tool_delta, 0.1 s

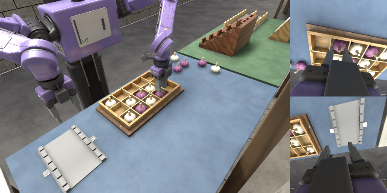R -282 409 398, 0 100 0, -69 0 -72, 60. L 51 507 644, 0 100 0, -69 0 -72, 32. Base. Camera 582, -3 66 75, 100 5 0

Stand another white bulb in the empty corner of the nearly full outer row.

R499500500500500500500 L511452480500500500500 B500500500
